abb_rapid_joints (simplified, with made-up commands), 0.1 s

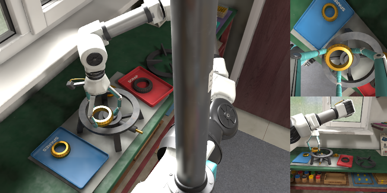R joints -44 125 47 116 -75 72 -55, 453 -218 133, 0 0 -100, 28 -96 0, 83, tips 0 -47 199, 42 25 199, -41 24 199. Torso joints 244. Base. Camera -47 271 966, 37 -58 -73, -83 -56 2
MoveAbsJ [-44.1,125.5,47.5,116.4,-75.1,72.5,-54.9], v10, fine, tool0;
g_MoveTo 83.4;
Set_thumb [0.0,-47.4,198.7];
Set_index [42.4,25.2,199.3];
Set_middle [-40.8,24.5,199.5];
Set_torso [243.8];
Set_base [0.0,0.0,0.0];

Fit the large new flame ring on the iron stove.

MoveAbsJ [-43.1,119.5,44.8,113.8,-77.1,74.1,-64.2], v300, fine, tool0;
g_MoveTo 68.4;
Set_thumb [0.0,-22.6,194.8];
Set_index [9.0,5.1,191.4];
Set_middle [-8.4,4.8,191.6];
Set_base [0.0,0.1,0.0];
